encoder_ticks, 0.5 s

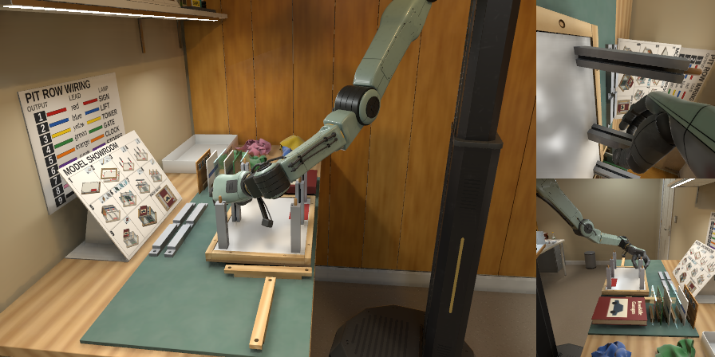R joints -63 34 40 -67 -87 37, 520 370 120, 27 -82 -50, 95 30 2, 37, tips 19 28 149, 31 83 150, 9 84 150, -14 51 72. Torso joints 843. Base. Camera 26 1300 581, 36 -86 -36, -93 -37 -3
1334,2435,2498,1286,1060,2469,37,19,28,149,31,83,150,9,84,150,-14,51,72,843,0,0,2048

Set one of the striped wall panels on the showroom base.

1333,2420,2552,1287,1043,2433,36,19,29,149,31,83,150,9,84,150,-13,48,80,843,0,0,2048
